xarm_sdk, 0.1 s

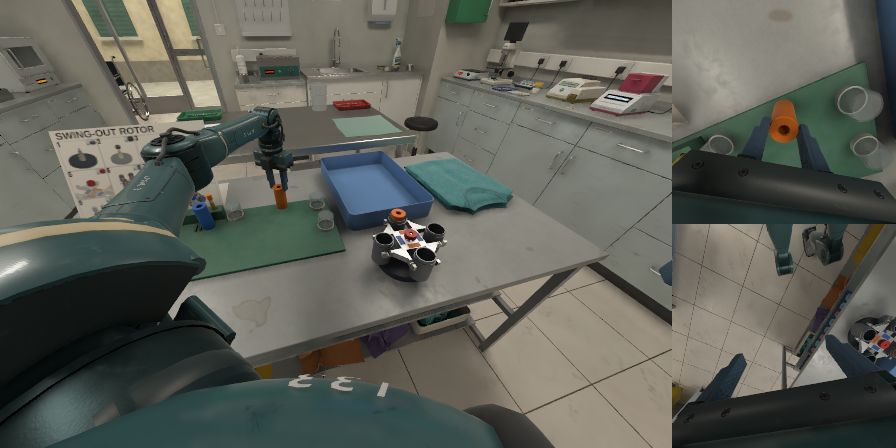R 370 -190 332, 0 0 -100, 0 100 0, 110. L 521 578 97, 0 1 -100, 22 -97 -1, 38. Base. Head 35 41. Camera 99 48 492, 62 43 -66, 57 -82 0
right.set_servo_cartesian([370.4, -190.1, 332.2, -180.0, 0.0, -180.0])
right.set_gripper_position(850)
left.set_servo_cartesian([521.3, 578.1, 97.1, -179.7, 0.0, 12.9])
left.set_gripper_position(291)
base.move(0.0, 0.0, 0.0)
head.move(35.0, 40.9)

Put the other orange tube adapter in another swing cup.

right.set_servo_cartesian([370.4, -190.2, 332.2, -180.0, 0.0, -180.0])
left.set_servo_cartesian([521.1, 573.5, 127.3, -179.6, -0.1, 12.8])
left.set_gripper_position(0)
base.move(0.1, 0.0, 0.0)
head.move(34.9, 40.9)
